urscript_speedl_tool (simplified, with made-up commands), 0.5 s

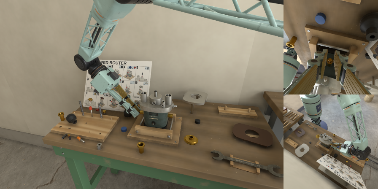R -57 427 672, 65 71 -29, 29 12 95, 20. Base. Camera 1276, -3 45 89, 100 6 0

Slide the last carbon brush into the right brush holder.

speedl(in_tool([0.060, -0.020, -0.056, 0.05, 0.16, -0.17]), a=5)
rq_move(217)
set_base([0.000, 0.000, 0.000])
